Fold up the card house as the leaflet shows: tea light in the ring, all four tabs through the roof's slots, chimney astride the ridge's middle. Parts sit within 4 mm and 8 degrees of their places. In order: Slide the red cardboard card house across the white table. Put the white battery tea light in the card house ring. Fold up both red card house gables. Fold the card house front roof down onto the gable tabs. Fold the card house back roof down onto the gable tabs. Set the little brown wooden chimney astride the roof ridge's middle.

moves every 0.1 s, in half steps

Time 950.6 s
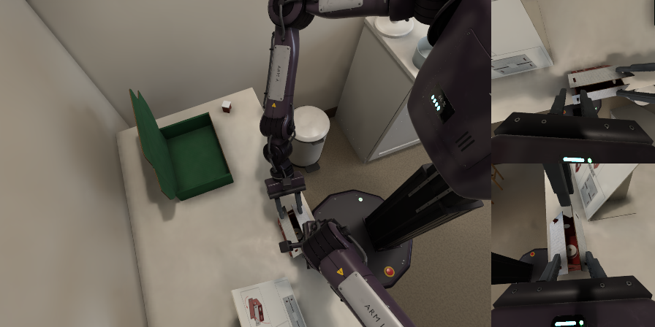C564 R516724311516574435403500476046e519617406 L524715283483598507500493600030e559620214

R512500504501500502490 L518500495505528518500
R509500503500500500487 L518500495505530518504
R508500502 L517500496506530516500
L517500496506528516503e535482469
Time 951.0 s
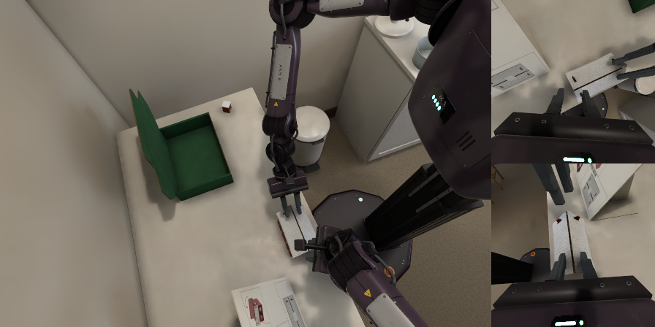C564 R518724311516574435403500476028e520617407 L527715282473595515523491597037e568617206

L517498496505528518500
R503504501 L518498495505530518504
R503506501 L521498495505530518500
R503508501 L519498497505528518503
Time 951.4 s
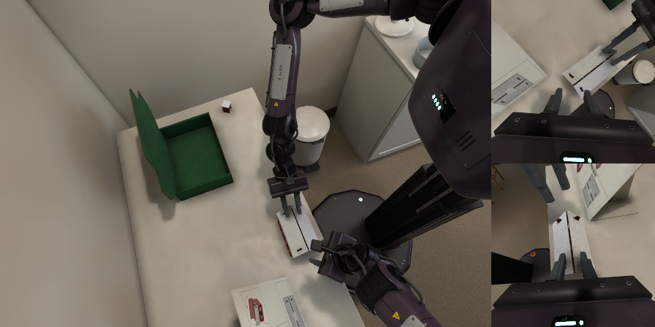C564 R518724311516574434403500476027e520617407 L531715281465590525545493589044e577614200

R503510501 L518498498505528518500
R503512501 L517498496505530518504
L517498496505528518500
R504510502503500501512 L517498496506526516500
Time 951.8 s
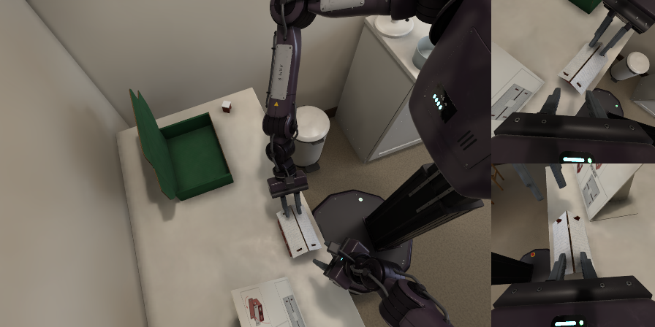C564 R518724311516574434403500476027e520617407 L535715280460584536563497577048e585612197

R502494503 L515498497505522514500
R501476509503502501518 L511498498502516511500
R494464531507508503500 L507498500501508504500
R488462561511514502524 L505498504
